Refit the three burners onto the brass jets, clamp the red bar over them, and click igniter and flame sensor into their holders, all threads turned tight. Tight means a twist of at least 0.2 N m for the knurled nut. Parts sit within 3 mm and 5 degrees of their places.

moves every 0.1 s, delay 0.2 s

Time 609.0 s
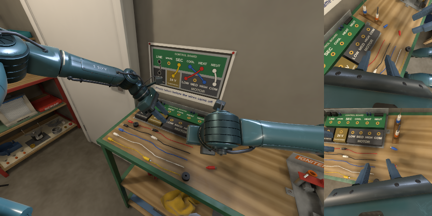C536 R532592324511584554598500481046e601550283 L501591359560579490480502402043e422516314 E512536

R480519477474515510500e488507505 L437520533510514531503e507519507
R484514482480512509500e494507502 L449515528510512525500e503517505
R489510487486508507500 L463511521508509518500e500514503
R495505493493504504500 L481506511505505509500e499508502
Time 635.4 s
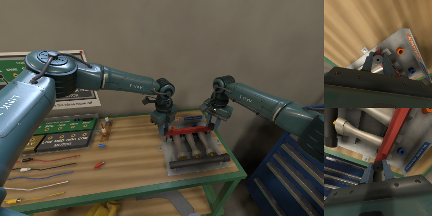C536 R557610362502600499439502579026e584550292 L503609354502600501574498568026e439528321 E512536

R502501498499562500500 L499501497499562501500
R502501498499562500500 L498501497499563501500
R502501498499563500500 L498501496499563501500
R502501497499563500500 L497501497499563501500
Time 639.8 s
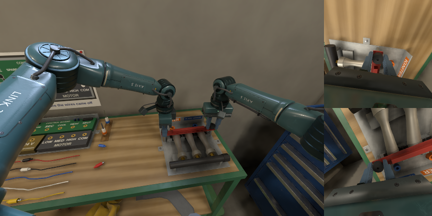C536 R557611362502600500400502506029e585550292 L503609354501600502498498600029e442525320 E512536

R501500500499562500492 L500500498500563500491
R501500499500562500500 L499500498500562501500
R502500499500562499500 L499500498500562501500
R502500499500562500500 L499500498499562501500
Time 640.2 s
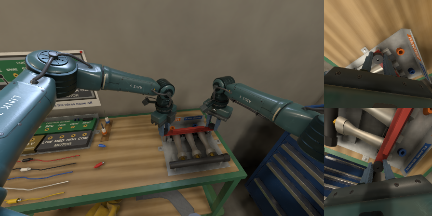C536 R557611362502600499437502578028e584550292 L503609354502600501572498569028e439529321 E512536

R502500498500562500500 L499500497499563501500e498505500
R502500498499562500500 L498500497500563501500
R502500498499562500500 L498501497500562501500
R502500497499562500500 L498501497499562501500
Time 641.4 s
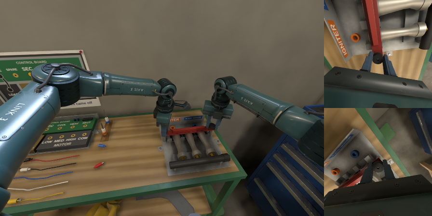C536 R557611362500600501592500460028e585553291 L503609354500600500469500405028e438535321 E512536

R499500497499561501500 L497501500500562501500
R499500497500562501500 L497501500500563501500
R499500498500562501500 L497501500501562501500
R499500498500558501500 L498501500501558501500e499500500
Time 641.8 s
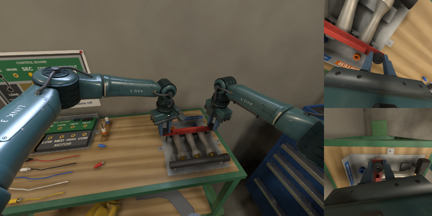C536 R558611362501600502528501404028e585554291 L503609354500600500407500464028e437537322 E512536

R500500499500537500500 L498501500500538501500
R500500498500515500500 L498501499499516501500
hold
L498500500500501501500
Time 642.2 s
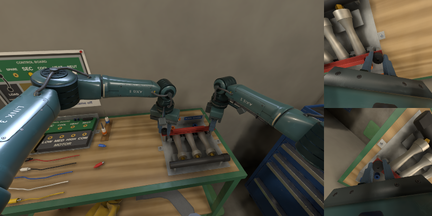C536 R558611362502600501455502411027e585555291 L503609354500600502407500537027e437538322 E512536

L498500500500503501500
L498500500500516501504
L498500500500528501500
L498500500500523501500
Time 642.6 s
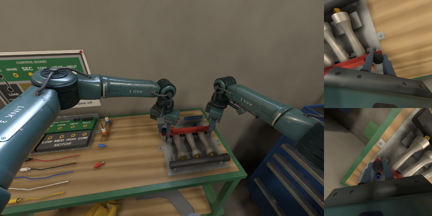C536 R557611362502600502453502412026e585555291 L503609354500600502409500540026e437538322 E512536

hold
hold
hold
hold
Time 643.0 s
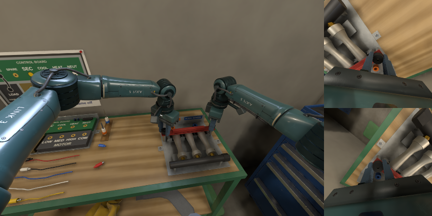C536 R557611362502600502453502412026e585555291 L503609354500600502422499562027e436538322 E512536

hold
R500500499500513500500
R500500499499525500500
R500500499500521500500
R500500499500509500500
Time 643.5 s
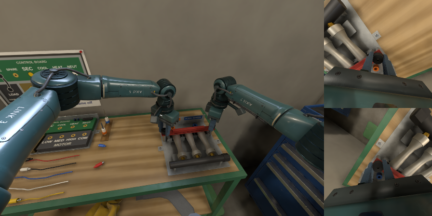C536 R557611362502600502443502418026e585555291 L503609354500600502422499563026e436538322 E512536

hold
hold
L499500500500514501500
L499500500500525501500
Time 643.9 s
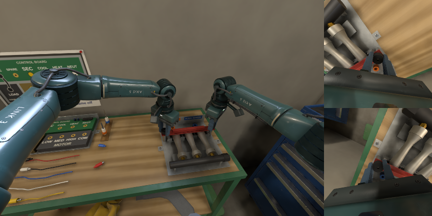C536 R557611362502600501434502425027e584555291 L503609354500600502422499563026e436538322 E512536

L499500500501521500500
L499500500501509500490
hold
hold
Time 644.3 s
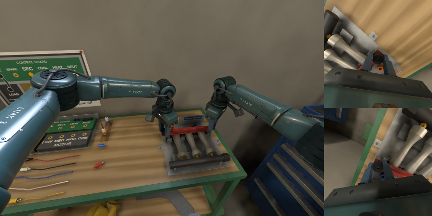C536 R558611362502600501433502425027e584555291 L503609354501600502439499579028e436539322 E512536

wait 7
R500500499500501500514 L499500500500501501512
R500499499 L499499500
hold
R500498500 L501497500
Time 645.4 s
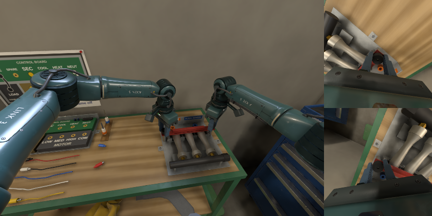C536 R558611362502600501433502426034e584555291 L502609354500600502439498580034e436539322 E512536

R500492500 L500487500500500500500
R499483500 L499473500500499500500
R499473500 L496461500499495501500
R500468500 L492456499498490502500
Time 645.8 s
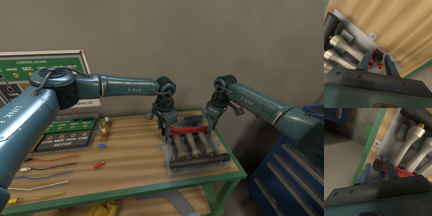C536 R558608362502600501432502426041e585554291 L502605354500600502440498580040e436538322 E512536

R500466500 L484456498496480504500e493475495
R500466500 L474460496493470505500e490478495
R499471500500499500500 L467471496490462506500e487485495
R499480499 L464485495489457505500
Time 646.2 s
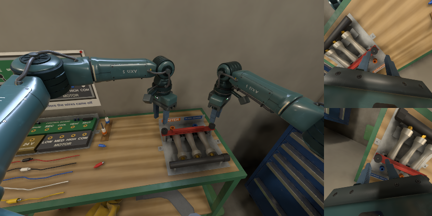C536 R557595362502600501432502426041e585549292 L497588353496600498424498565040e434529320 E512536

R499490500 L463496494488455504500
L464502494487455502500
L465506495486455500500
L467507496487454498503e462510487
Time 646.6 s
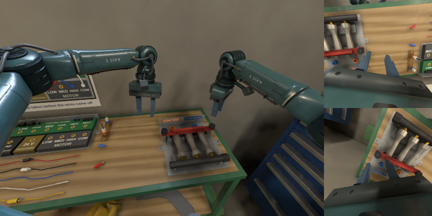C536 R557588362502600501433502426041e585544292 L482582351498598478400500509040e425526318 E512536

L468507496488454496500e457510482
L468507497489455494500e454511477
L468507499490455491500e452510471
L468507500492455490500
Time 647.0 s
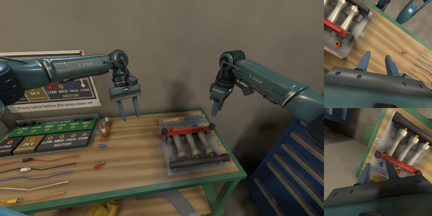C536 R557588362502600501433502426041e585544292 L469585350521592466416500446043e410530313 E512536

L468506501494455489500
L468506503495455488500
L467506505497455487500
L466507505499455487500
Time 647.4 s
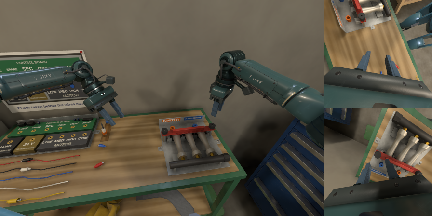C536 R557588362502600501433502426041e585544292 L455588350554582482467500406043e389535298 E512536

L464507506502455488500
L462508506504454489503
L461511507506455489500
L461514507507457490500
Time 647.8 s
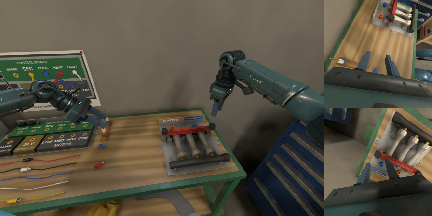C536 R557588362502600501433502426041e585544292 L441590352567570523532500405043e374542275 E512536

L469517505507467493500
L480516503505478496500e498502481
L490511502503489498500
hold
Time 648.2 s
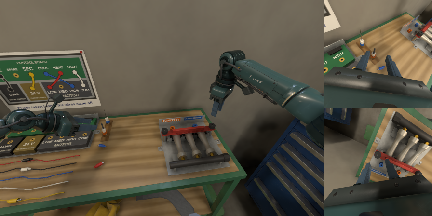C536 R557588362502600501433502426041e585544292 L426597354552559562576501435046e368544255 E512536

hold
hold
L506508507500500500491
L511517514499499499488
